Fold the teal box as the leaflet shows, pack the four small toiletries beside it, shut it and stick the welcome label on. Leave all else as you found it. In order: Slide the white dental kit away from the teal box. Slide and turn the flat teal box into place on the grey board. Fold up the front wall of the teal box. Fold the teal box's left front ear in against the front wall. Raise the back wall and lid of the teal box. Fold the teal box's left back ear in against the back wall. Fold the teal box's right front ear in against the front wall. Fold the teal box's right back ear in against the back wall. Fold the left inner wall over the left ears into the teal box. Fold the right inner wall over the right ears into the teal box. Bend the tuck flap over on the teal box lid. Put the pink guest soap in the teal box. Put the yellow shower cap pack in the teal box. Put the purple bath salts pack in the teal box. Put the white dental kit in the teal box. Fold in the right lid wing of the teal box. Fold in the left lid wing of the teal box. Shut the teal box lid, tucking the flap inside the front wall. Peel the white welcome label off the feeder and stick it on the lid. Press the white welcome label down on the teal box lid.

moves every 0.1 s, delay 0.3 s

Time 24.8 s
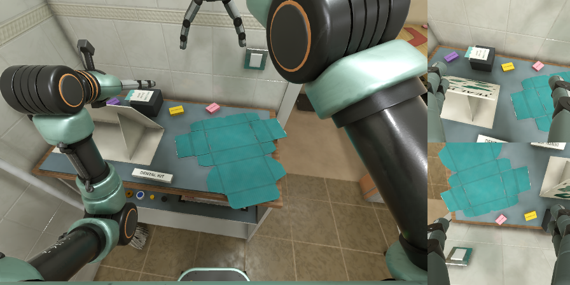C553 R502555370500600500400500500126t500425646i512574647m488574647e532521301 L443575353500554584600500500126t500575645i512426647m488426647e443618278 E500552

B498446537
B498454532
B499460528
L498500500 B499467523
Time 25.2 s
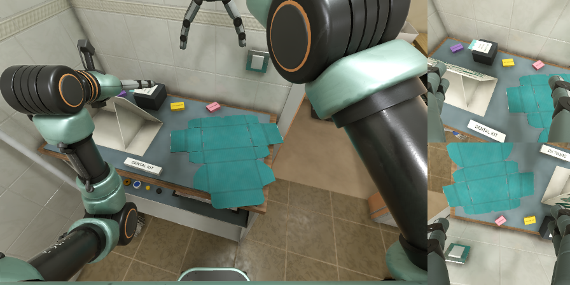C553 R502555370500600500400500500126t500425646i512574647m488574647e532521300 L443575353500554584600500500126t500575645i512426647m488426647e443618278 E500552

B499476517
B499485511
B499492506
hold
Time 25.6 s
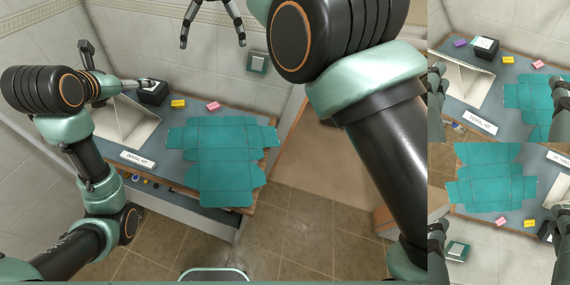C553 R502555370500600500400500500126t500425646i512574647m488574647e531521300 L443575353500554584600500500126t500575645i512426647m488426647e442618278 E500552

hold
hold
hold
hold
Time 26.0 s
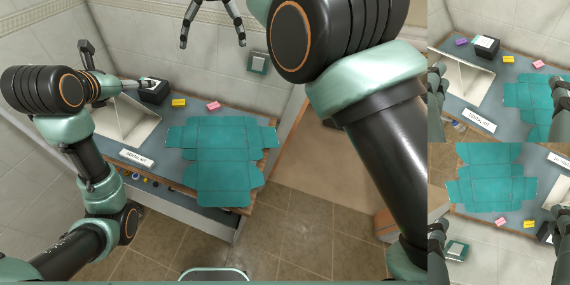C553 R502555370500600500400500500126t500425646i512574647m488574647e532521300 L443575353500554584600500500126t500575645i512426647m488426647e443618278 E500552

hold
hold
hold
hold
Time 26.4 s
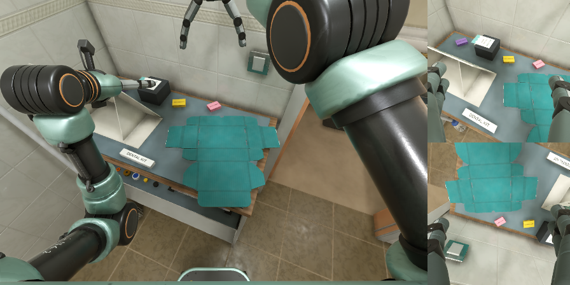C553 R502555370500600500400500500126t500425646i512574647m488574647e532521300 L443575353500554584600500500126t500575645i512426647m488426647e443618278 E500552

hold
R502503499500502502500
R502507502499504504500e504511505
R502511505498507507500e507520510
R501517508498509509500e509523512
